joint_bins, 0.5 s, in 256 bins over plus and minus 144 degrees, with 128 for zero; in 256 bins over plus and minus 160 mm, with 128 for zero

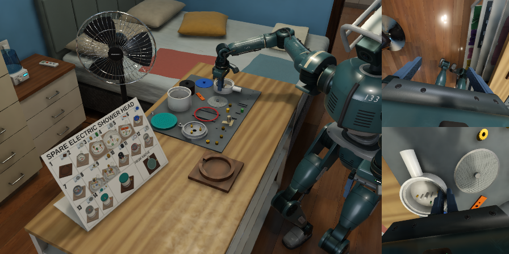R joints 85 122 -98 92 -88 78 -147, 144 -672 842, 0 -1 -100, 90 44 0, 9. L joints 135 52 -123 102 -64 90 -125, 436 276 1036, 0 0 -100, 22 -98 0, 110. Torso joints 325. Base. Camera 1212 490 1802, -48 -63 -61, -80 60 0

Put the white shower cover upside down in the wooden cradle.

125 128 136 134 129 134 145 0 128 128 128 128 128 128 128 255 128 128 128 128
